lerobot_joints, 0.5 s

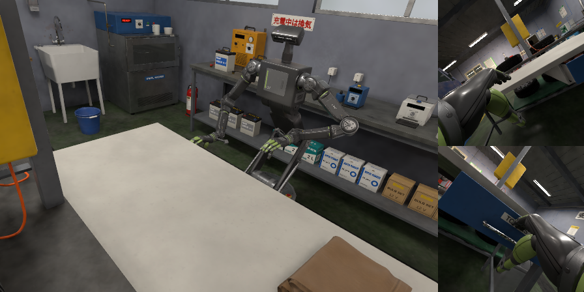R joints 17 28 -55 71 -87 -42 131, 560 -192 690, 77 3 -63, 63 1 77, 96, tips 15 -12 123, 21 106 124, 4 107 126, -13 107 121, -28 104 102. L joints 3 62 -56 124 -60 -55 113, 416 230 821, 71 -10 -69, -70 -2 -71, 96, tips 15 12 123, 21 -104 125, 4 -106 125, -12 -107 122, -28 -104 102. Torso joints 396. Base. Camera 1542 953 1549, -63 -61 -47, -72 69 8
{"right_j1.pos": 17.0, "right_j2.pos": 28.1, "right_j3.pos": -54.6, "right_j4.pos": 71.0, "right_j5.pos": -86.7, "right_j6.pos": -41.5, "right_j7.pos": 130.8, "right_grip.pos": 100, "right_thumb_x.pos": 14.6, "right_thumb_y.pos": -12.2, "right_thumb_z.pos": 123.0, "right_index_x.pos": 20.9, "right_index_y.pos": 106.3, "right_index_z.pos": 124.0, "right_middle_x.pos": 3.9, "right_middle_y.pos": 106.8, "right_middle_z.pos": 125.6, "right_ring_x.pos": -12.6, "right_ring_y.pos": 107.1, "right_ring_z.pos": 121.1, "right_little_x.pos": -27.9, "right_little_y.pos": 104.1, "right_little_z.pos": 102.4, "left_j1.pos": 3.0, "left_j2.pos": 62.0, "left_j3.pos": -56.4, "left_j4.pos": 124.0, "left_j5.pos": -59.9, "left_j6.pos": -55.4, "left_j7.pos": 113.0, "left_grip.pos": 100, "left_thumb_x.pos": 15.2, "left_thumb_y.pos": 12.3, "left_thumb_z.pos": 123.0, "left_index_x.pos": 21.4, "left_index_y.pos": -103.9, "left_index_z.pos": 124.9, "left_middle_x.pos": 3.9, "left_middle_y.pos": -106.5, "left_middle_z.pos": 125.1, "left_ring_x.pos": -12.3, "left_ring_y.pos": -107.1, "left_ring_z.pos": 121.8, "left_little_x.pos": -28.4, "left_little_y.pos": -104.3, "left_little_z.pos": 102.3, "t1.pos": 395.6, "forward.pos": 0.0, "left.pos": 0.0, "turn_left.pos": 0.0}

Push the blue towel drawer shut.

{"right_j1.pos": 19.8, "right_j2.pos": 26.5, "right_j3.pos": -54.8, "right_j4.pos": 67.4, "right_j5.pos": -86.3, "right_j6.pos": -38.9, "right_j7.pos": 131.3, "right_grip.pos": 100, "right_thumb_x.pos": 14.6, "right_thumb_y.pos": -12.4, "right_thumb_z.pos": 123.2, "right_index_x.pos": 21.0, "right_index_y.pos": 107.0, "right_index_z.pos": 123.5, "right_middle_x.pos": 6.9, "right_middle_y.pos": 116.7, "right_middle_z.pos": 124.4, "right_ring_x.pos": -12.5, "right_ring_y.pos": 107.1, "right_ring_z.pos": 121.0, "right_little_x.pos": -27.9, "right_little_y.pos": 104.3, "right_little_z.pos": 102.4, "left_j1.pos": 3.1, "left_j2.pos": 62.0, "left_j3.pos": -56.4, "left_j4.pos": 123.9, "left_j5.pos": -59.8, "left_j6.pos": -55.3, "left_j7.pos": 113.0, "left_grip.pos": 100, "left_thumb_x.pos": 15.2, "left_thumb_y.pos": 12.6, "left_thumb_z.pos": 123.0, "left_index_x.pos": 21.5, "left_index_y.pos": -105.8, "left_index_z.pos": 124.1, "left_middle_x.pos": 3.9, "left_middle_y.pos": -106.3, "left_middle_z.pos": 125.0, "left_ring_x.pos": -12.5, "left_ring_y.pos": -106.7, "left_ring_z.pos": 121.8, "left_little_x.pos": -28.5, "left_little_y.pos": -104.5, "left_little_z.pos": 102.4, "t1.pos": 395.6, "forward.pos": -0.2, "left.pos": 0.0, "turn_left.pos": 0.0}
